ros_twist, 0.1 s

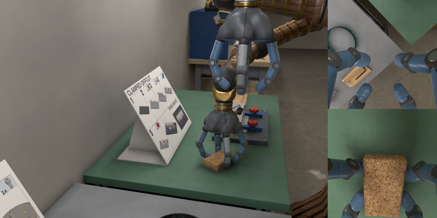R 510 428 847, 0 -1 -100, -32 95 -1, 72, tips 0 -48 176, 42 14 175, 10 43 175, -42 -10 175. L 439 680 1183, 0 0 -100, 0 -100 0, 60, tips 0 40 179, 40 0 179, 0 -40 179, -39 0 179. Base. Camera 395 1501 1397, 27 -91 -33, -96 -28 -1

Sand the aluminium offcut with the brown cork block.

right_twist: {linear: {x: -0.001, y: -0.015, z: 0.056}, angular: {x: 0.00, y: 0.00, z: 0.00}}
right_gripper: {position: 0.056}
right_thumb: {thumb_x: 0.000, thumb_y: 0.000, thumb_z: 0.000}
right_index: {index_x: 0.000, index_y: 0.000, index_z: 0.000}
right_middle: {middle_x: 0.000, middle_y: 0.000, middle_z: 0.000}
right_ring: {ring_x: 0.000, ring_y: 0.000, ring_z: 0.000}
left_twist: {linear: {x: 0.000, y: 0.000, z: 0.000}, angular: {x: 0.00, y: 0.00, z: 0.00}}
left_gripper: {position: 0.060}
left_thumb: {thumb_x: 0.000, thumb_y: 0.000, thumb_z: 0.000}
left_index: {index_x: 0.000, index_y: 0.000, index_z: 0.000}
left_middle: {middle_x: 0.000, middle_y: 0.000, middle_z: 0.000}
left_ring: {ring_x: 0.000, ring_y: 0.000, ring_z: 0.000}
cmd_vel: {linear: {x: 0.000, y: 0.000}, angular: {z: 0.00}}
